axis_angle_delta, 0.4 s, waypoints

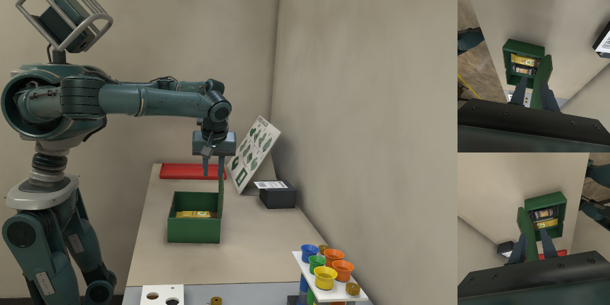R 511 -240 1090, 1 42 -91, -100 -1 -1, 28. L 508 77 1089, -1 -42 -91, 100 -2 -1, 28. Base. Camera 490 -1264 1403, 6 97 -24, 100 -5 5

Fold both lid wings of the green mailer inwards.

right position: 3.0 0.3 -0.6; rotation: 0.18 0.58 -0.79 0.6
left position: 3.0 -0.5 -0.6; rotation: -0.49 -0.04 0.87 0.9
base: 0.0 0.0 0.0
